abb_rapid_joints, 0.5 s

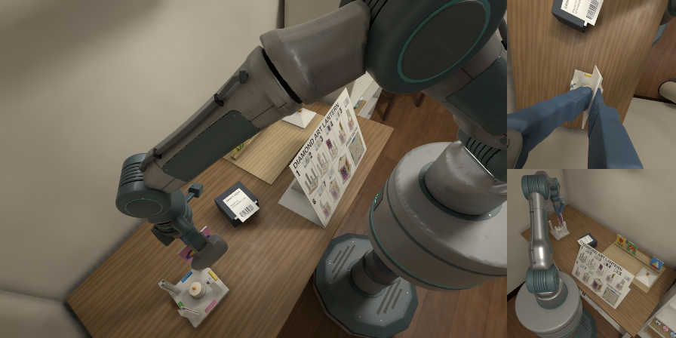R joints -51 46 78 0 57 -37, 444 505 285, -1 -1 -100, -100 5 1, 2. Torso joints 330. Base. Camera 178 533 823, 44 -40 -80, -76 -65 -9
MoveAbsJ [-50.7,45.8,77.9,0.2,56.8,-36.8], vmax, fine, tool0;
g_MoveTo 1.6;
Set_torso [329.8];
Set_base [0.0,0.0,0.0];

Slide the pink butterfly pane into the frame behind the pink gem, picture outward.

MoveAbsJ [-57.5,53.0,65.9,0.5,61.1,-29.5], vmax, fine, tool0;
g_MoveTo 0.0;
